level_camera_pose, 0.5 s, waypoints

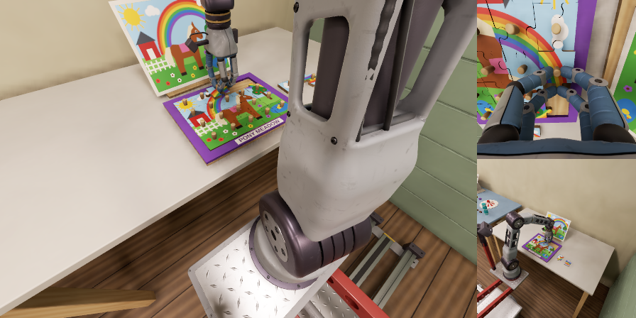R -48 286 514, 0 100 1, -58 -1 82, 8, tips 18 -11 146, 18 13 146, -18 7 146, -18 -6 146. Base. Camera 328, 0 79 61, 100 0 0
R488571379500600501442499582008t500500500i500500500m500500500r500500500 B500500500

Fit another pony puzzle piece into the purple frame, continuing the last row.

R488574379500600501441499581000t500505498i500493497m500494497r500507497
